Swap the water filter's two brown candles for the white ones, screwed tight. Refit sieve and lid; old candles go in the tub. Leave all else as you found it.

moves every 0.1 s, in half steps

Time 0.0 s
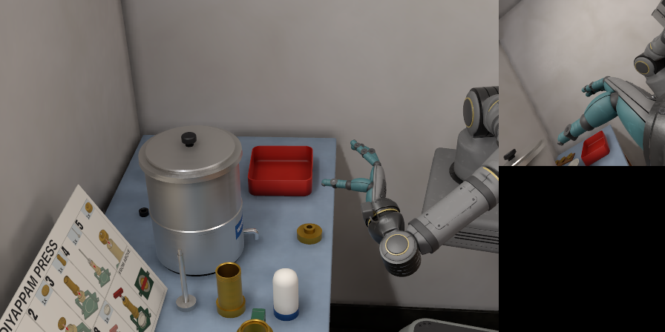C532 R537685545423491563561462569080t513490603i518589604m503590605e619673537

R499500503
R499494503
R499480503e500482500
R499462503e500464500
R499448503e500450500
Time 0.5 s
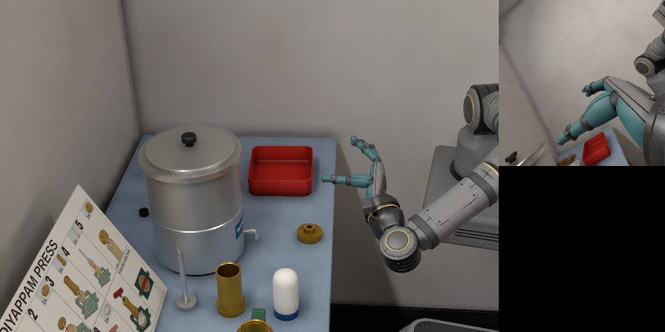C532 R537682545423491563561461569080t513490603i518589604m503590605e619670537

R499440503e501444502
R499442503e501446502
R499446503e500450500
R499450503e500452500
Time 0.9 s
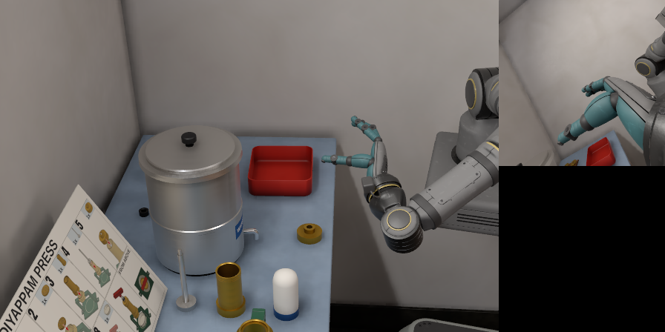C532 R537671545423491563561461569080t513490603i518589604m503590605e619660538

R499458503e499456498
R501472502e499468498
hold
hold
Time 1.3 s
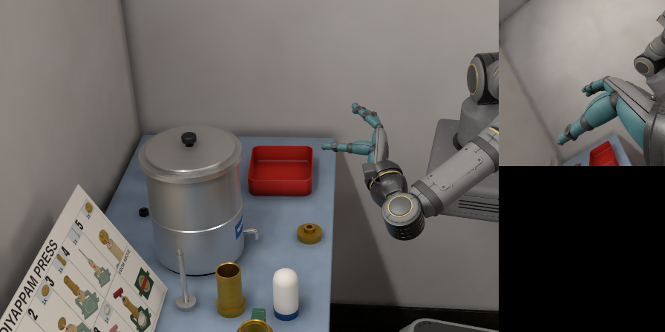C532 R537665545423491563561461569080t513490603i518589604m503590605e619654537

hold
hold
hold
R497500505499500498500
R488504508499500492500
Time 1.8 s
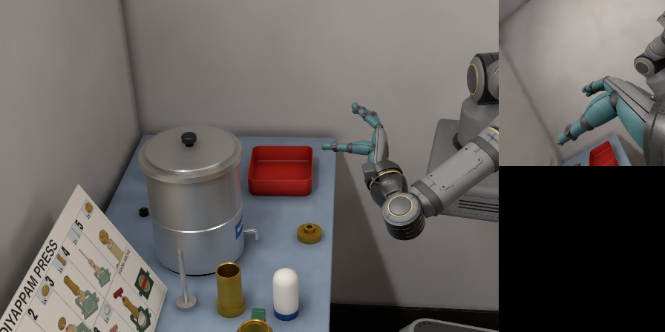C532 R537665545423492563561461569080t513490603i518589604m503590605e619654537

R473512515500498481500
R453524524502496466500
R437538533502494449500
R422554540501492432500
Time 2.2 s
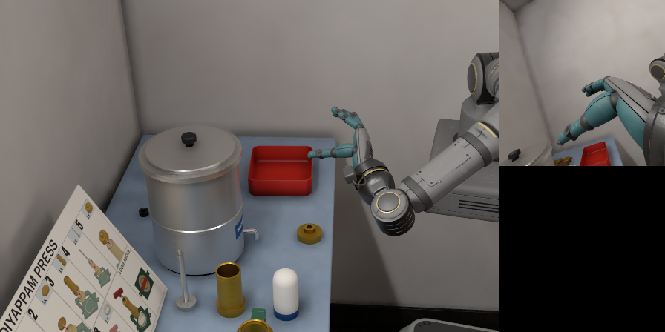C532 R528671550421510561548447570080t513490603i518589604m503590605e616651538

R415570542501486420500e452456522
R412588539502478407500e447448530
R416602531502466396500e445442539
R426614518502454388500e446438547
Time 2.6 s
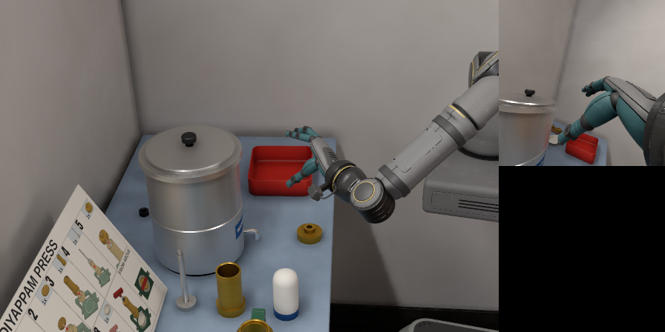C532 R512690556433555550498431572080t513490603i518589604m503590605e606643543

R442618498501440384500e447432557
R463612470501422386500e450428567
R487594439501404392500e458426579
R509566409502384407500e467426586
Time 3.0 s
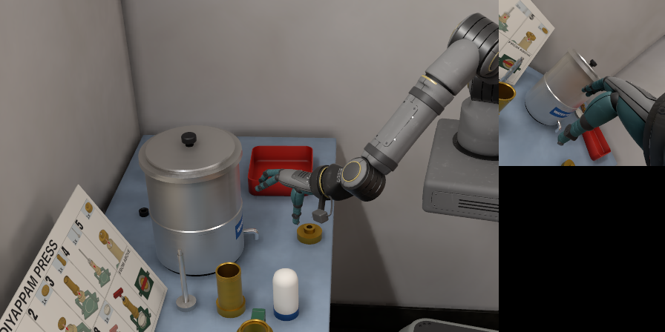C532 R507711548468591526423459549080t513490603i518589604m503590605e597631554

R528528384499366427500e478428593
R541488365499352450500e488434592
R550450356501344477500e496444585
R555428356500340500500e499460570
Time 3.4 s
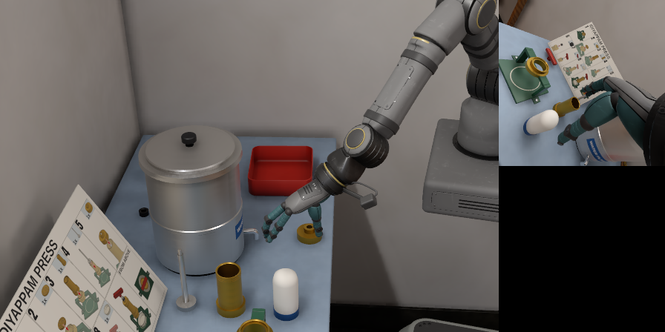C532 R515709522481598505409484461080t513490603i518589604m503590605e594619571

R556424373502346512500e495476550
R550442402505360515500e486494530
R541468438514380512500e477506514
R530494476521398508500e470516503
